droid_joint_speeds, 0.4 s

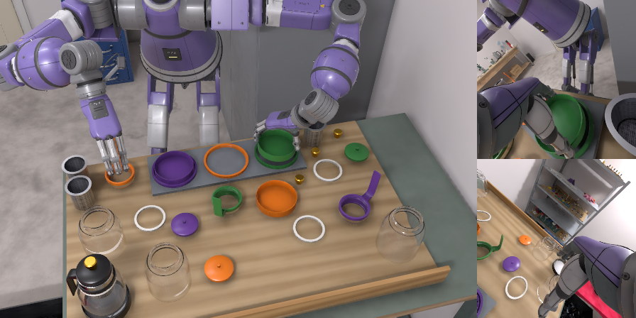R joints 114 36 -63 108 68 -87 41, 540 -60 276, 0 0 -100, 91 42 1, 96, tips 15 -12 123, 21 106 124, 4 106 125, -13 107 122. L joints 55 91 -45 113 123 -77 -103, 299 329 72, -2 -3 -100, 42 91 -4, 96, tips 15 13 122, 22 -107 124, 4 -107 125, -12 -104 121. Torso joints 400. Base. Camera 1328 248 1125, -67 -2 -74, -3 100 0

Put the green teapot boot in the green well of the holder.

[0.00, 0.00, 0.00, 0.00, 0.00, 0.00, 0.00, 0.00, 0.000, 0.000, 0.000, 0.000, 0.000, 0.000, 0.000, 0.000, 0.000, 0.000, 0.000, 0.000, -0.01, 0.01, -0.01, 0.01, -0.01, 0.02, -0.02, 0.06, 0.001, 0.003, 0.000, 0.000, 0.000, 0.000, -0.001, 0.003, 0.000, 0.000, 0.000, 0.000, 0.000, 0.000, 0.000, 0.000]
